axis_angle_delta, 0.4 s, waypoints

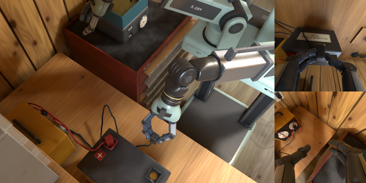R 435 -569 324, 40 -41 -82, -72 -69 0, 50, tips 0 -34 145, 12 33 147, -12 33 147. L 613 -123 248, 49 3 -87, -6 100 1, 18, tips 0 19 145, 12 -17 146, -12 -17 146. Camera 882 12 1030, -40 -31 -86, -60 80 0

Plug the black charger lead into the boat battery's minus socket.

right position: 0.0 0.0 0.0; gripper: 5.0; thumb: 0.0 -0.1 0.1; index: 0.0 0.0 0.0; middle: 0.0 0.0 0.0
left position: 7.8 5.5 1.2; rotation: 0.02 -0.26 -0.96 2.6; gripper: 0.4; thumb: 0.0 -1.7 -0.7; index: 0.0 1.3 -0.5; middle: 0.0 1.3 -0.5
